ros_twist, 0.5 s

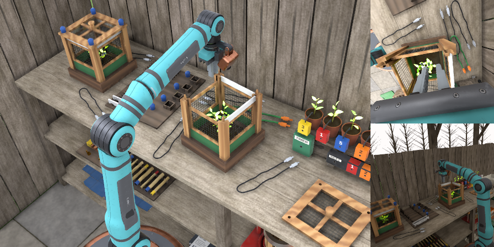R 650 -2 1162, 0 -1 -100, 100 -2 0, 19. Base. Camera -481 -971 2298, 51 52 -69, 66 -75 -9

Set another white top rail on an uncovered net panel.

twist: {linear: {x: -0.099, y: 0.182, z: -0.106}, angular: {x: -0.01, y: 0.00, z: 0.07}}
gripper: {position: 0.019}
cmd_vel: {linear: {x: 0.000, y: 0.000}, angular: {z: 0.000}}
